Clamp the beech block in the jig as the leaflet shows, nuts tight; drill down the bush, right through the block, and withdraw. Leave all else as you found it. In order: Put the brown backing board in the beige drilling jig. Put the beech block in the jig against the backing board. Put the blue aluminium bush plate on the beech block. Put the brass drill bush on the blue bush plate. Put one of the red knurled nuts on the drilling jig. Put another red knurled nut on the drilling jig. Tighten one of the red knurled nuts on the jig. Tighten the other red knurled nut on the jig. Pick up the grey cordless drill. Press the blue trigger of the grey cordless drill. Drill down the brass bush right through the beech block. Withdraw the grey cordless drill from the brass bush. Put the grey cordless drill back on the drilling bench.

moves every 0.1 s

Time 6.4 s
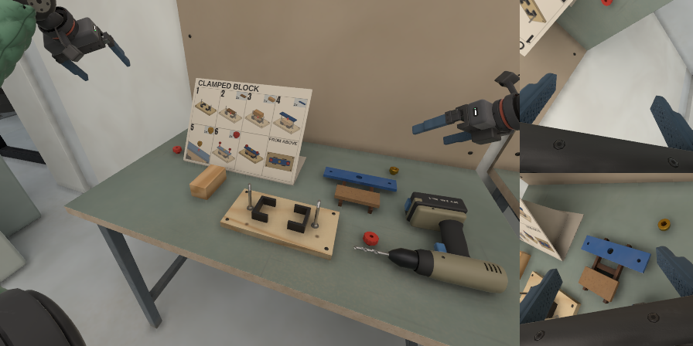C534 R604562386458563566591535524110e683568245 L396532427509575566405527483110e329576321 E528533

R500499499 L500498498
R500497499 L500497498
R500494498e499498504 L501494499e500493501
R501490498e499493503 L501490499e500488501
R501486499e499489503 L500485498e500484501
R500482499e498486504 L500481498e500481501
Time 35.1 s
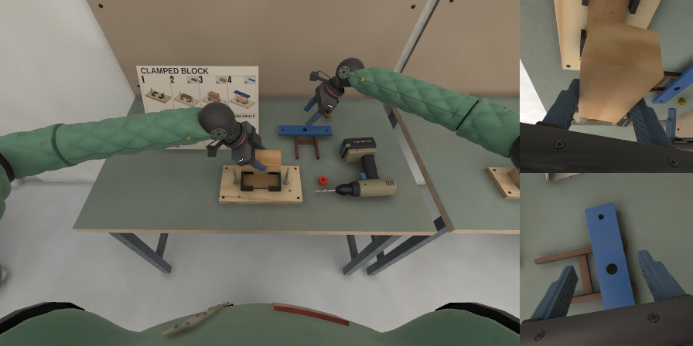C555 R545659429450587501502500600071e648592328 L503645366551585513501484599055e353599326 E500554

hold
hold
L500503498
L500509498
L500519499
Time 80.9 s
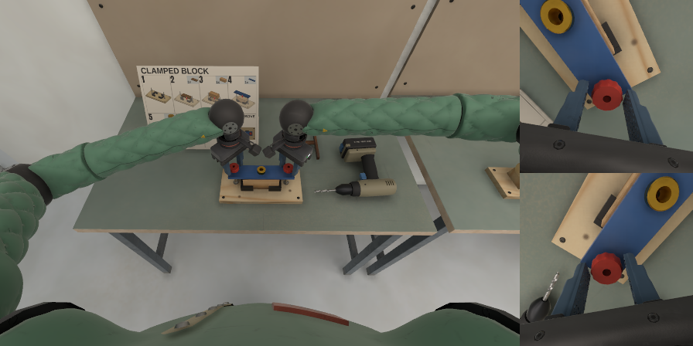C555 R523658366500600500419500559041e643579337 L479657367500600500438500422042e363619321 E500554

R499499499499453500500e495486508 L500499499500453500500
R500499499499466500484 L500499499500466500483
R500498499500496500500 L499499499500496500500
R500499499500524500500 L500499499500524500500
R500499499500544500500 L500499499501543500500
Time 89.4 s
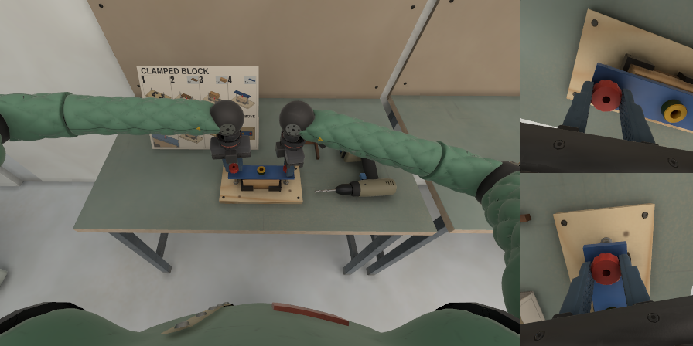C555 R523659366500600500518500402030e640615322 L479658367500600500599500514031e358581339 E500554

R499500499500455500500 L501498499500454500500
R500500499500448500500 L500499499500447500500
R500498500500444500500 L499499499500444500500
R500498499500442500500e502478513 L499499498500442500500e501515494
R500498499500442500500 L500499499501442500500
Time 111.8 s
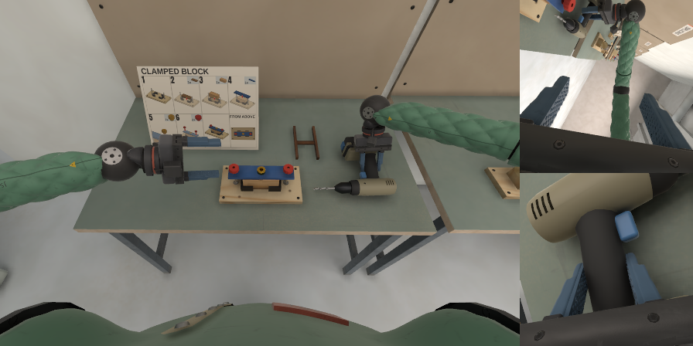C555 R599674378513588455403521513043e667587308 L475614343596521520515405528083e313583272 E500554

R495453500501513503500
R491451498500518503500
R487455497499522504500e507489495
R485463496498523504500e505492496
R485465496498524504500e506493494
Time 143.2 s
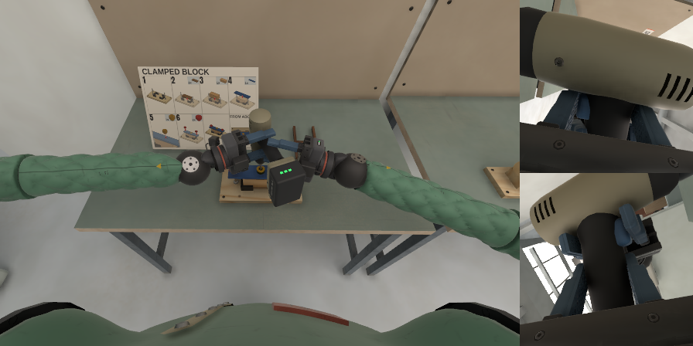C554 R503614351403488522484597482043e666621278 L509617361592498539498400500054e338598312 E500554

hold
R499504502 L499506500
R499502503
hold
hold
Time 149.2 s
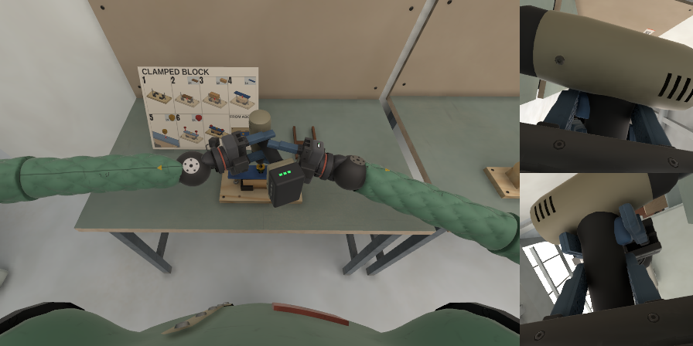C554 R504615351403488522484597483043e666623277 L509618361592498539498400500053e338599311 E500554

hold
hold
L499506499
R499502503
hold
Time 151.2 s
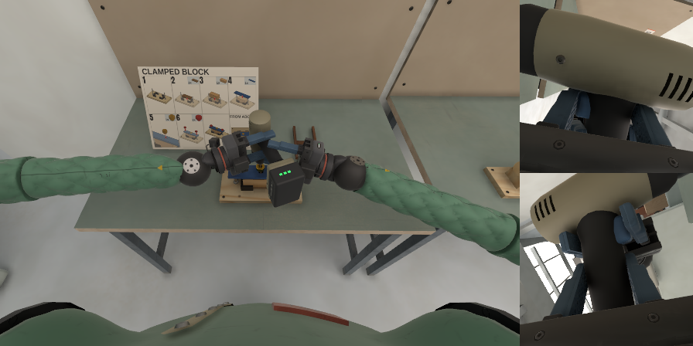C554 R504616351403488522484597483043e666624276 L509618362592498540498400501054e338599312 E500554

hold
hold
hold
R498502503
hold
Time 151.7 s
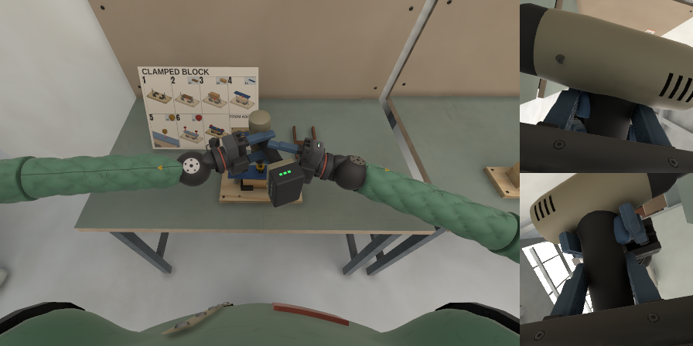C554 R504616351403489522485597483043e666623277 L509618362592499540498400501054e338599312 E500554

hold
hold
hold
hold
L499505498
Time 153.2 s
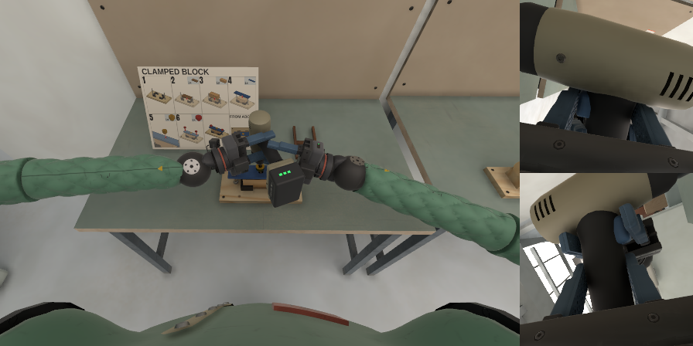C554 R504616351403488521484597483043e665624276 L509619361592498539498400501054e338600311 E500554

R498503503
hold
R498501504
L500505499
R499501503
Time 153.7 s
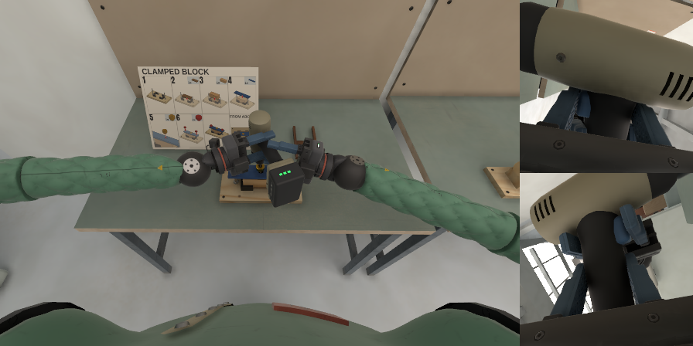C554 R504616351403488522484597483043e666623277 L509619361592499540498400501053e338599312 E500554

R498502503
L499506499
R498502503
R498502503
hold
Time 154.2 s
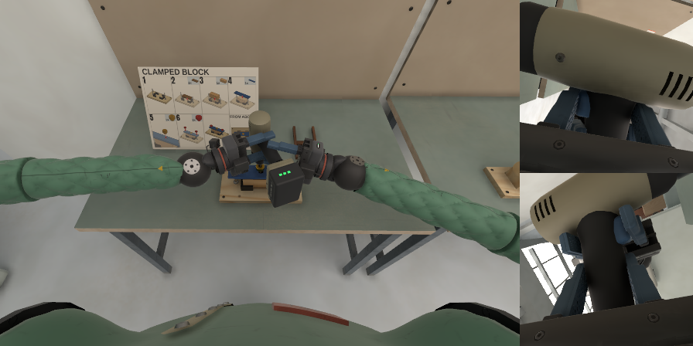C554 R504617351403488522484597483043e666623277 L509619362592498539498400501053e338600311 E500554

hold
L499506499
R498504503
R498502503
R498502504
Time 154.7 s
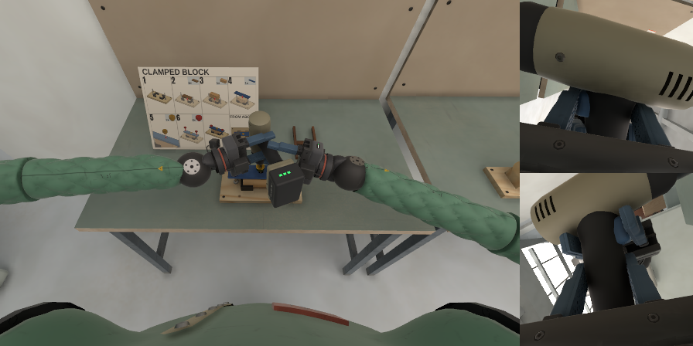C554 R504617352403488522484597483043e666623277 L509619362592499540498400501054e338600312 E500554

hold
hold
L499506499
hold
hold
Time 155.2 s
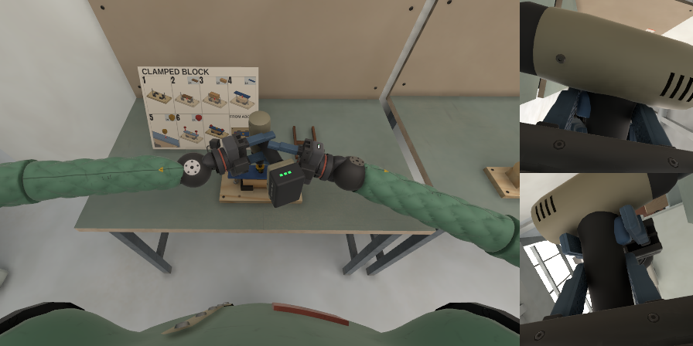C554 R504617351403487521483597483043e665625276 L509619361592498539498400500054e338601310 E500554

hold
R498504504
R498502503
hold
L499506500
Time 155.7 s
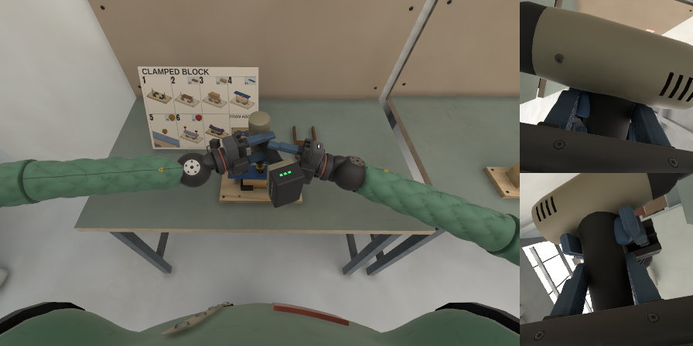C554 R504617351403488522484597483043e665624276 L509619361592498539498400501054e338601310 E500554

hold
hold
R498502503
hold
hold
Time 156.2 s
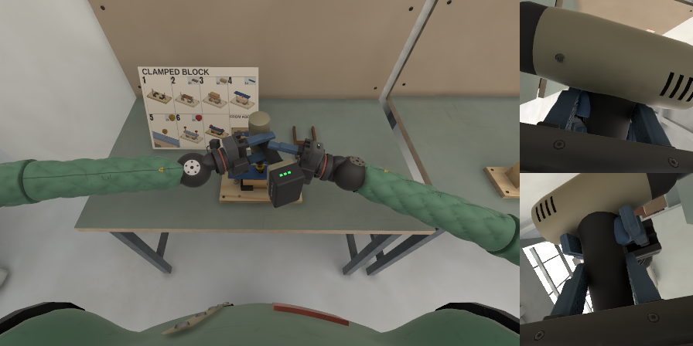C554 R504617352403487522484597483043e665624276 L509619361592498539498400500054e338601311 E500554

hold
R497502503 L499506499
R497502503
hold
L500506500
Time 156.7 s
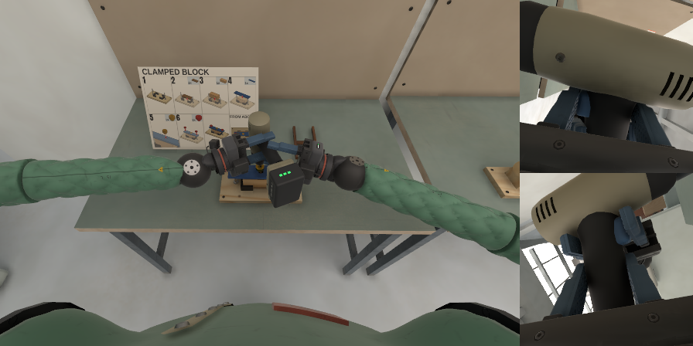C554 R504617352403488522484597483043e666623277 L509620362592499540498400501054e338601311 E500554

hold
hold
R498502503 L499506500501500502504
L499506499501500502504
L499506499
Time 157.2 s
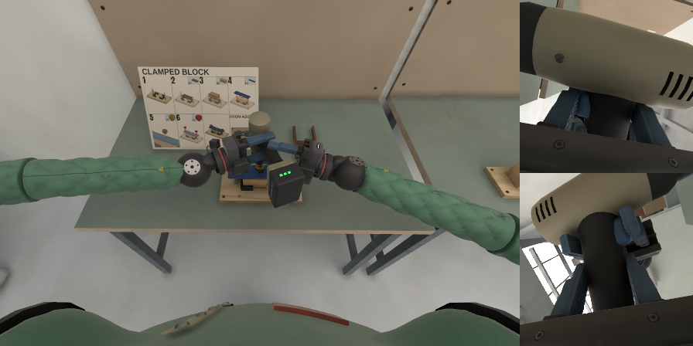C554 R504617352403488522484597483042e665624277 L509620362592499540499400501054e338600312 E500554

hold
R497502503
hold
hold
hold
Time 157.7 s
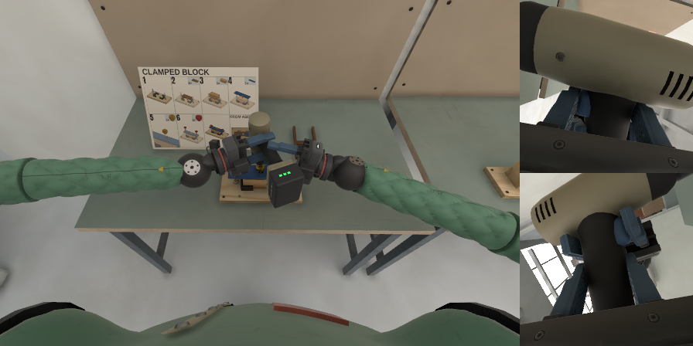C554 R504617352403488522484597483043e666623278 L509620362592499540498400501054e338600312 E500554

hold
hold
hold
L500505499501500501500
hold
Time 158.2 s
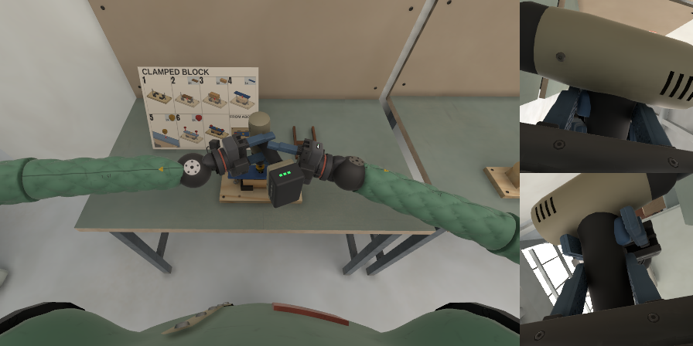C554 R504618352403489522485597482043e666623277 L509620362592499540498400501054e338600312 E500554

hold
hold
hold
L499505499
R497504502
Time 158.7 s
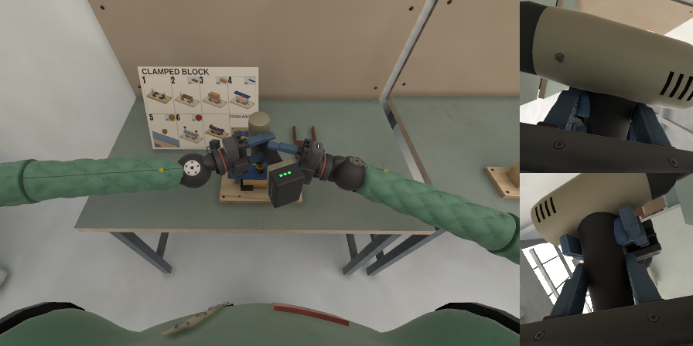C554 R504618352403488522485597483043e666623277 L509620361592498540498400500054e338601311 E500554

R498501503
hold
hold
hold
R498501502 L499505499
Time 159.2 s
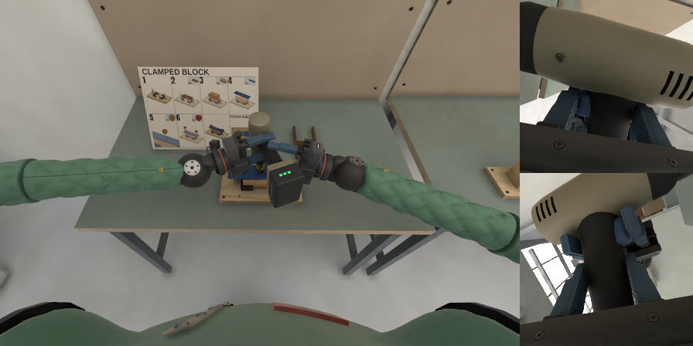C554 R504618352403488522484597482042e666623277 L509620362592499540498400501054e338600311 E500554

R497502502
L499506499
R497502502
R498502502 L499506499
hold
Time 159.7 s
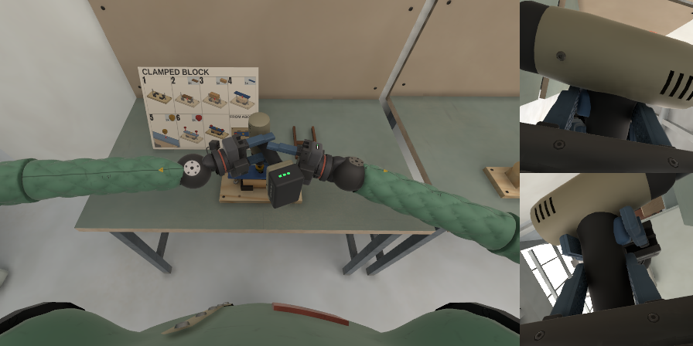C554 R504618352403489522485597483043e666623278 L509620362592499540499400501054e338600312 E500554

hold
R498502503
R498504503
R497502503
hold
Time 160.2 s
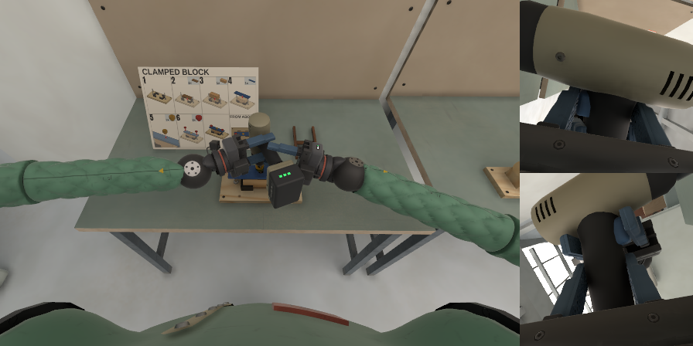C554 R504618352403488522484597483042e665624277 L509620362592499540498400501054e338601311 E500554

hold
L499506499
hold
R498504503
R498502502
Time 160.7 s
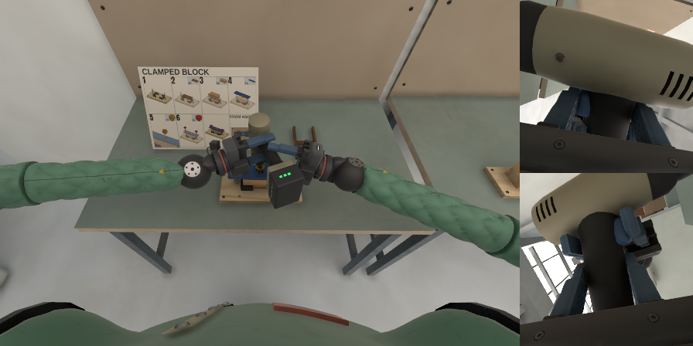C554 R504618351403487521483597483042e665624276 L509620361592498539498400500054e338602310 E500554

R498504503 L499506500
R497502503
hold
L499506500
hold
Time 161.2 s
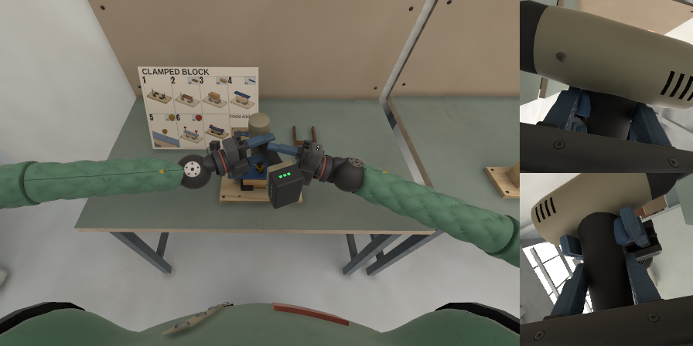C554 R504618351403488522484597483042e665625276 L509621361592498540498400500054e338602310 E500554

hold
hold
hold
hold
R497502503
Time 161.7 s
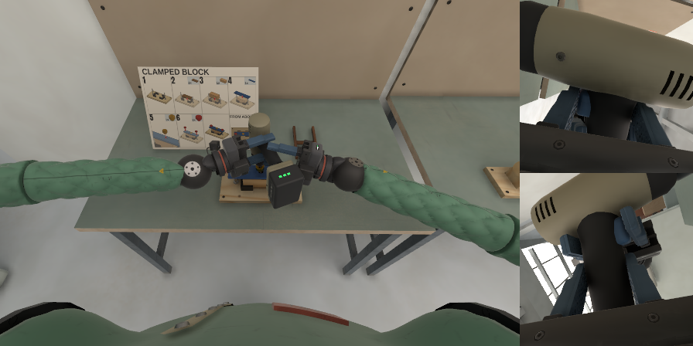C554 R504618352403488522484597483043e665624277 L509621361592498540498400501053e338601311 E500554

hold
R497505502 L499506499
hold
R498502503
hold
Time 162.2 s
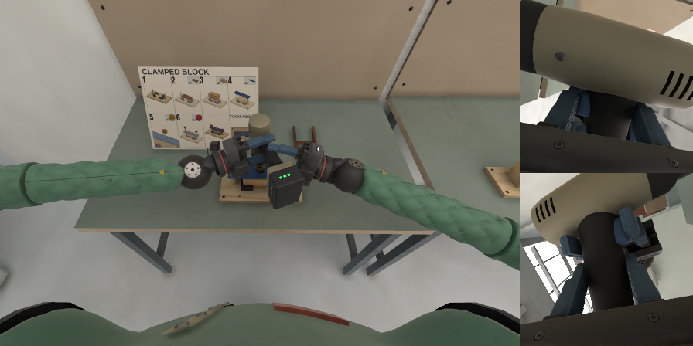C554 R504619352403487522483597483043e664626275 L509621361592498540498400500054e338603310 E500554

L499506501
hold
R497502502
hold
L499506500
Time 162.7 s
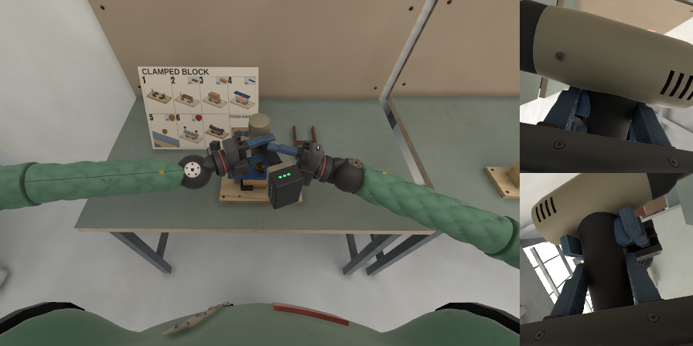C554 R504619351403487522483597483043e665625275 L509621361592498539498400500054e338602310 E500554

R497504502
R497502502
hold
hold
hold
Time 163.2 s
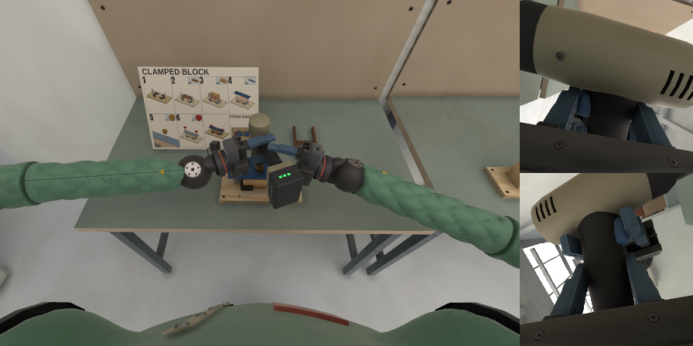C554 R504619351403488522484597483042e665625276 L509621361592498540498400501054e338602310 E500554

hold
hold
hold
hold
hold
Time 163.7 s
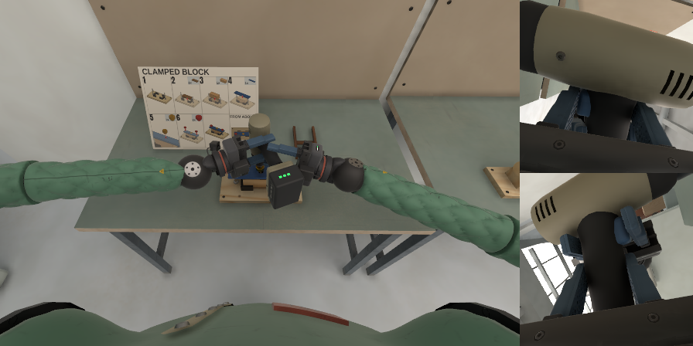C554 R504619352403488522484597483042e665624276 L509621361592499540498400501053e338601311 E500554

hold
hold
hold
hold
hold
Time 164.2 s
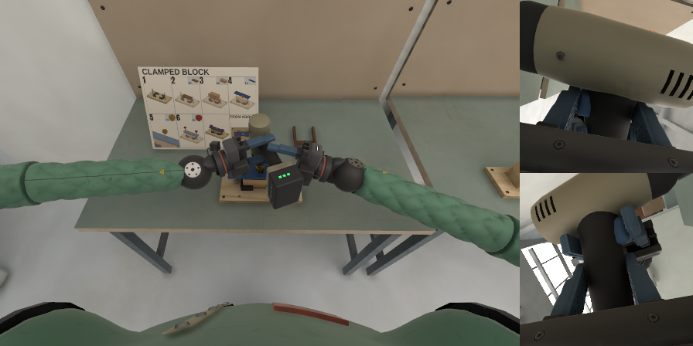C554 R504619352403489522485597483042e665624276 L509621361592499540498400501053e338602310 E500554

R498503502
R497501503
hold
hold
R498501502
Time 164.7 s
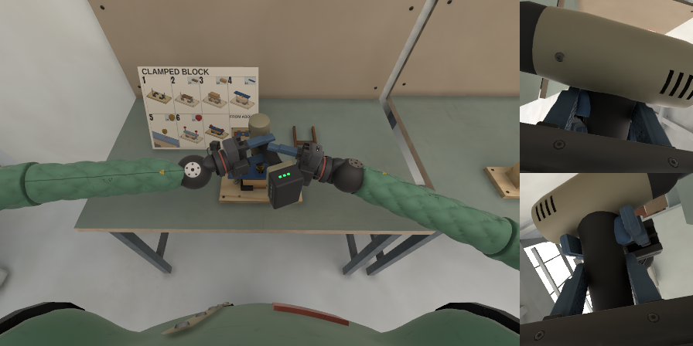C554 R504619351403487522483597482042e665626275 L509621361592499539498400501054e338602310 E500554

hold
R498502502 L500505499
hold
R497502503 L499506500
hold
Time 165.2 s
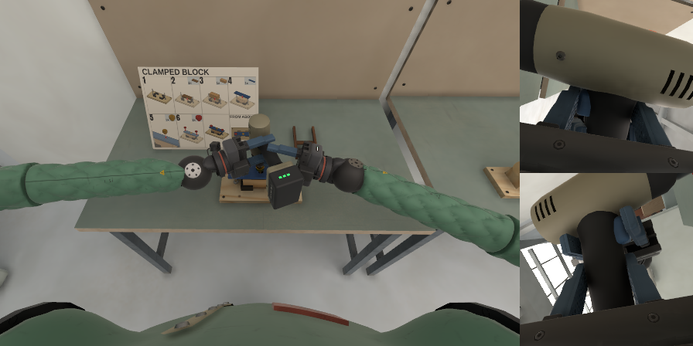C554 R504619352403489522485597483043e665624276 L509622361592498540497400501054e338603310 E500554

hold
R498505503
hold
R497502503 L499506500
hold
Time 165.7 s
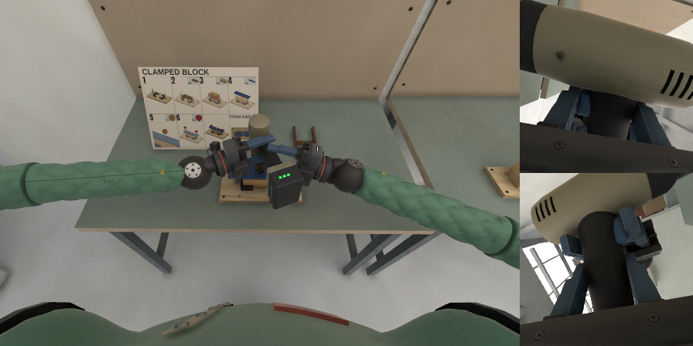C554 R504619352403488522484597483043e665625276 L509622362592498540498400501054e338603310 E500554

hold
R497504503
R498502503
L499506500
R497502503
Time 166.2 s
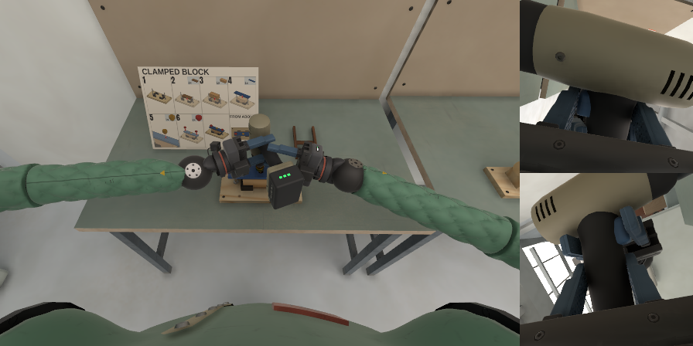C554 R504619352403488521484597483043e665625276 L509622361592498539498400500054e338603309 E500554

hold
R497503503 L499507500
hold
hold
hold
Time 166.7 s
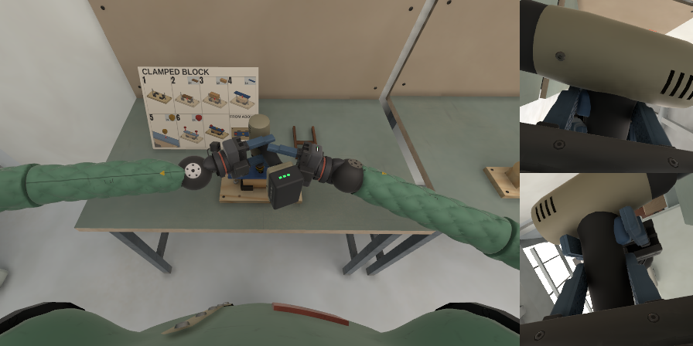C554 R504620352403488522484597483043e665626276 L509622361592498540498400500054e338603310 E500554

R497503503
hold
hold
R498505504
R497503503 L499507500
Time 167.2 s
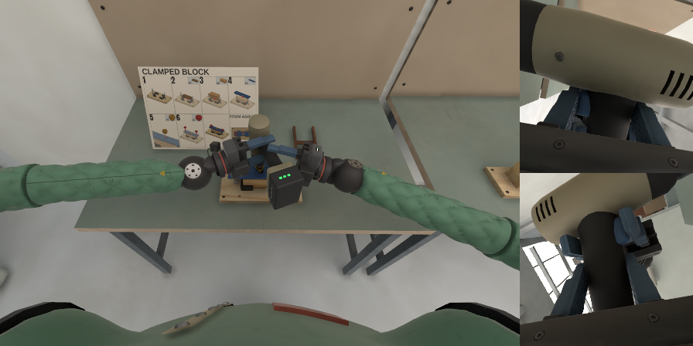C554 R504620352403487521483597483043e665626275 L509622361592498539498400500054e338604309 E500554

R497505503
R497503503 L499507501500500501504
hold
hold
hold
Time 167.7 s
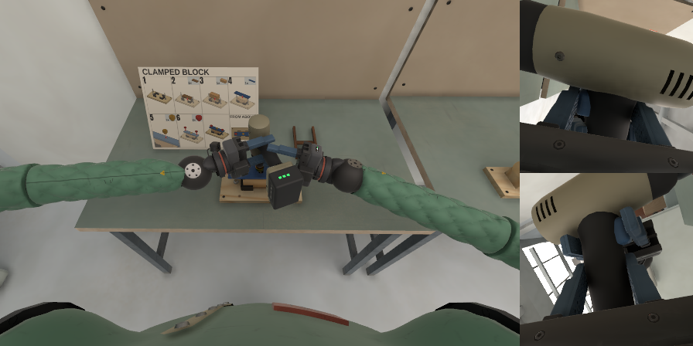C554 R503620352403487522483597483043e665626276 L509622362592498539498400500054e338603310 E500554

R497504503
hold
hold
L500507500
hold
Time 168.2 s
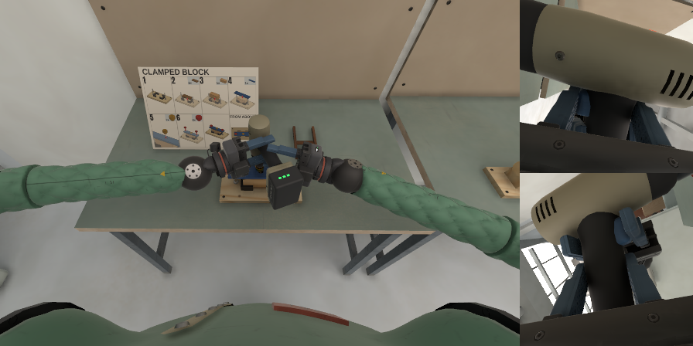C554 R503620352403488522484597483042e665625276 L509622362592498540498400501054e338604309 E500554

L500507500501500502504
L500507500
L499507500501500501504
R497503503
L499507501
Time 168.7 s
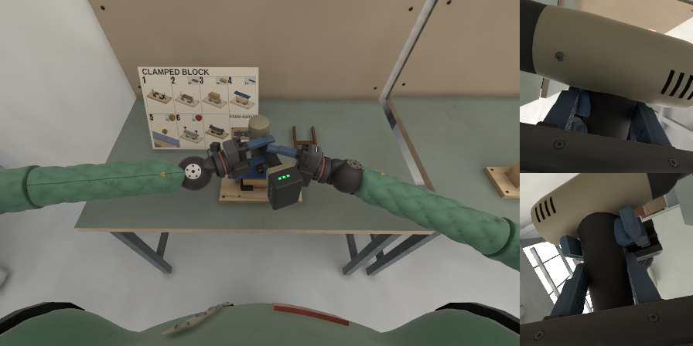C554 R503620352403487522484597483043e664626276 L509622361592498539498400500054e338604309 E500554

L499507501500499502500
hold
R498505503
R498503503
hold
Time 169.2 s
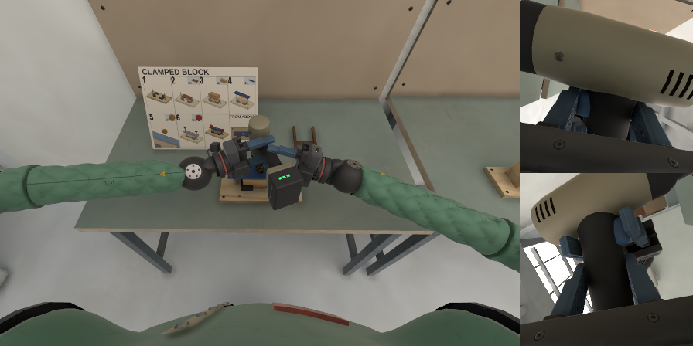C554 R503620352403488522484597482043e664626275 L509622361592498540498400500054e338604309 E500554

R498504503
R497503502
R497502503
hold
hold
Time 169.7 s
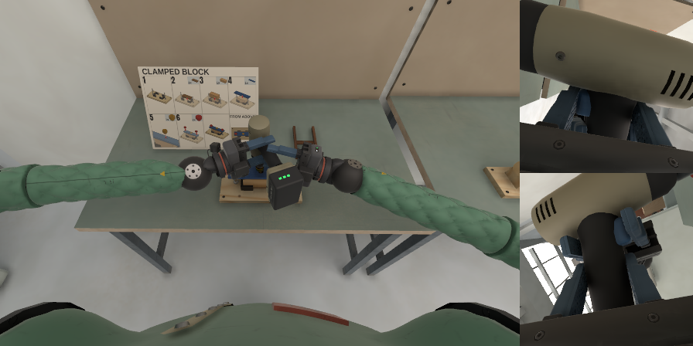C554 R504620352403488522484597483042e665625276 L509623361592498540498400500054e338604309 E500554

hold
R498504502
hold
R498502502 L500505500
hold
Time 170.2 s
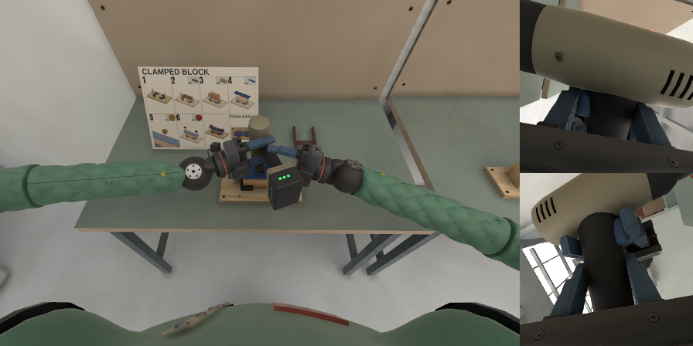C554 R504620352403488522484597482043e664626276 L509623361592499540498400501054e338604309 E500554

R497502503
L499505500
R497504503
R497503503 L499506500
hold
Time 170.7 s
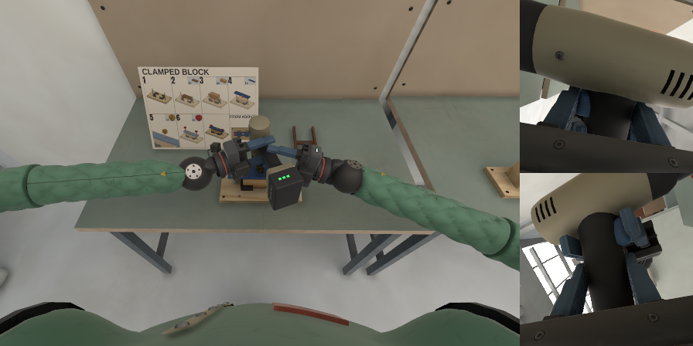C554 R503620352403487522484597483043e664626275 L509623361592499540498400500054e338604310 E500554

hold
hold
hold
hold
hold
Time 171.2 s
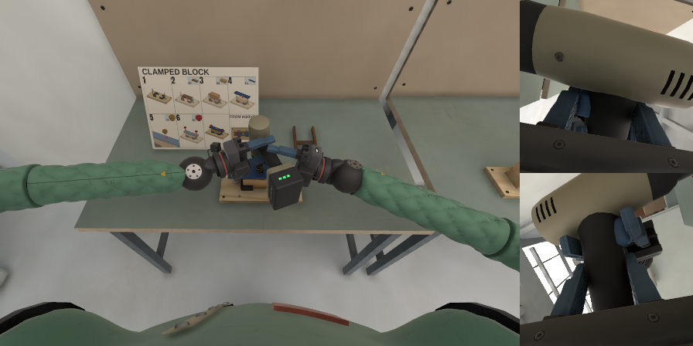C554 R503620352403487522483597483043e664626275 L509623361592498539498400500054e338604309 E500554

R498506503 L498507500
R497503503 L498507501500500502504
L499507501501500501504
R497504504 L498507501
hold
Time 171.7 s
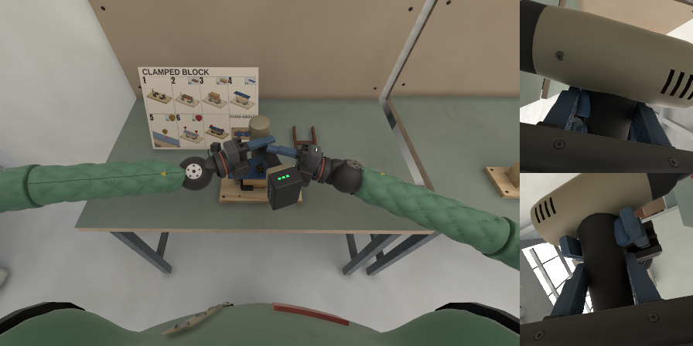C554 R503621352403488522484597483043e664626276 L509623362592498540498400500054e338604310 E500554

R498504503
hold
L498508501
hold
R498506503 L498508501
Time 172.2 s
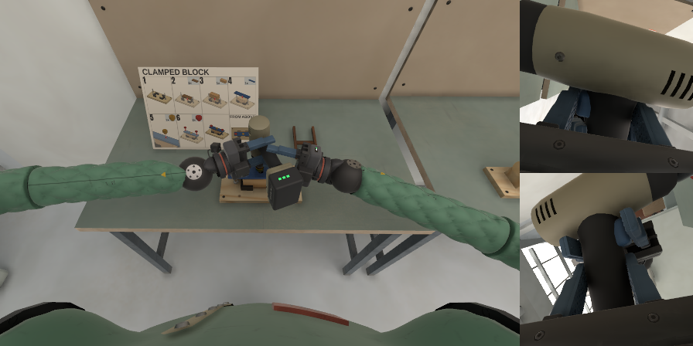C554 R503621352403488522484597483043e664626276 L509623362592498540498400500053e338605310 E500554

R498504503
L498508501
hold
hold
R497505503 L498509501
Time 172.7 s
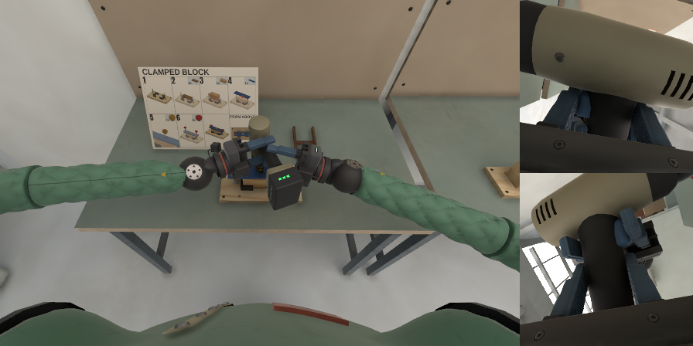C554 R503621352403488522484597483042e664626276 L509623362592498539498400499054e339605310 E500554

hold
hold
hold
hold
R498507503
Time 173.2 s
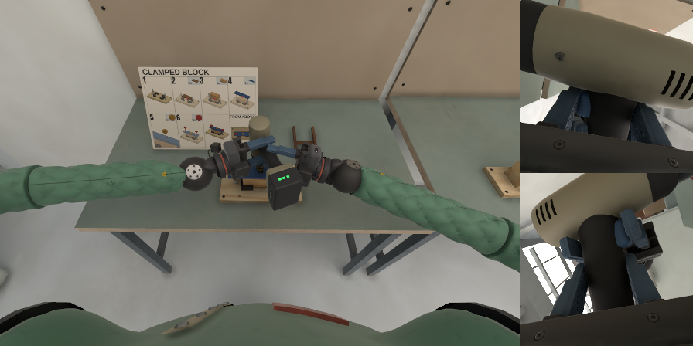C554 R503621353403488522484597483043e664627276 L509623362592498539498400500053e339605310 E500554

R498506503
L498509502
L497509502
L497510502
R497506503
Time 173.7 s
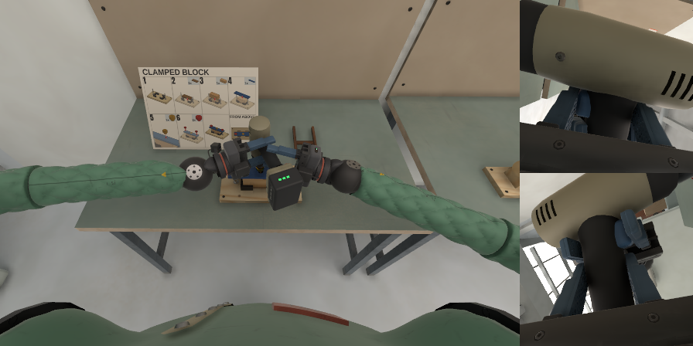C554 R503621353403488522484597484043e663627276 L509623362592498539498400500054e338605310 E500554

hold
hold
hold
hold
hold
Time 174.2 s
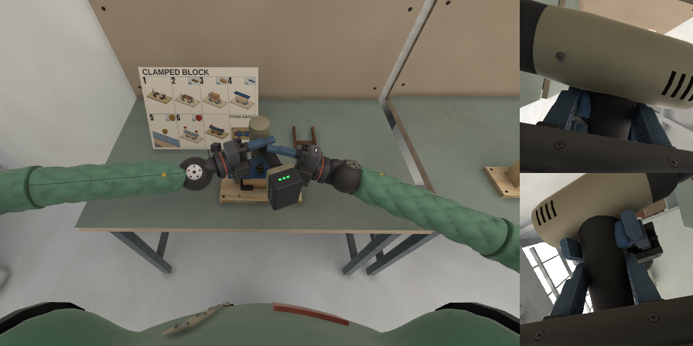C554 R503621353403487522484597484043e663627276 L509623362592498539498400500054e339605310 E500554

hold
hold
hold
hold
hold
